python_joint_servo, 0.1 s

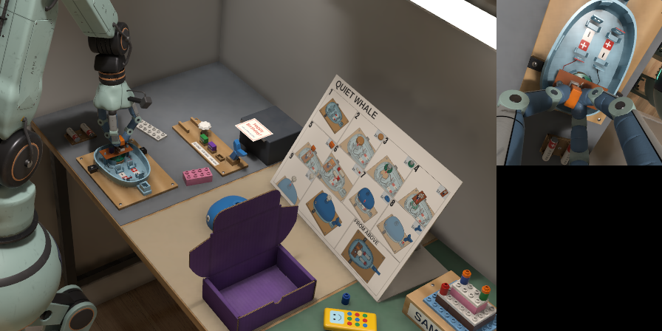R joints -28 5 132 -19 42 -134, 268 115 69, -5 -17 -98, -100 7 4, 3, tips 0 -18 144, 4 3 146, -5 3 146. Torso joints 166. Base. Camera -413 -1255 1204, 49 62 -62, 81 -58 6
arm.servo_j([-0.485, 0.086, 2.299, -0.324, 0.733, -2.333])
arm.gripper.move(0.003)
arm.move_thumb(0.000, -0.018, 0.144)
arm.move_index(0.004, 0.003, 0.146)
arm.move_middle(-0.005, 0.003, 0.146)
torso.move(0.166)
base.move(0.000, 0.000, 0.000)

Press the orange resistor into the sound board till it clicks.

arm.servo_j([-0.484, 0.097, 2.302, -0.330, 0.719, -2.326])
arm.gripper.move(0.050)
arm.move_thumb(0.000, 0.015, 0.120)
arm.move_index(-0.036, -0.021, 0.095)
arm.move_middle(0.036, -0.021, 0.094)
